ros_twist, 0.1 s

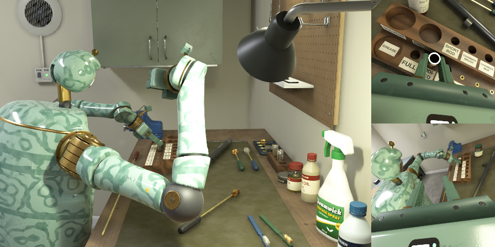R 324 -226 1275, 8 97 -22, 97 -13 -21, 43. L 569 291 965, 70 -18 -69, -25 -97 0, 24. Base. Camera -162 -1233 1397, 48 85 -20, 87 -50 -1

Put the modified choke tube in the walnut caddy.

right_twist: {linear: {x: 0.000, y: 0.000, z: 0.000}, angular: {x: 0.00, y: 0.00, z: 0.00}}
right_gripper: {position: 0.043}
left_twist: {linear: {x: 0.002, y: 0.003, z: -0.012}, angular: {x: 0.00, y: 0.00, z: 0.00}}
left_gripper: {position: 0.001}
cmd_vel: {linear: {x: 0.000, y: 0.000}, angular: {z: 0.00}}
